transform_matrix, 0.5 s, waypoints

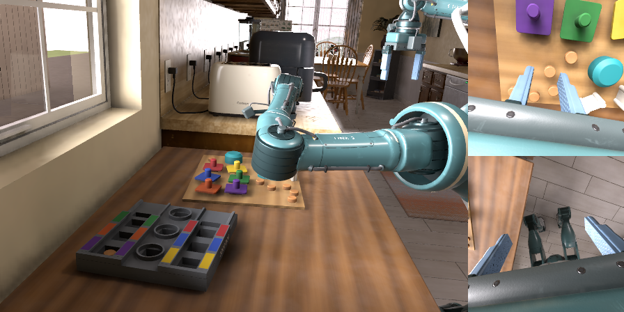R 414 -47 298, 0 0 -100, 0 -100 0, 110. L 356 403 74, 8 12 -99, 82 -57 0, 37. Base. Camera -530 900 416, 87 -39 -30, -39 -92 4
right matrix: 1.000 0.000 0.000 0.414 0.000 -1.000 0.000 -0.047 0.000 0.000 -1.000 0.298; gripper: 0.110
left matrix: 0.566 0.821 0.077 0.356 0.812 -0.571 0.120 0.403 0.142 -0.005 -0.990 0.074; gripper: 0.037
base: 0.000 0.000 0.000

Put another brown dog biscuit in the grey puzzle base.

left matrix: 0.565 0.821 0.080 0.361 0.813 -0.571 0.116 0.391 0.141 0.000 -0.990 0.062
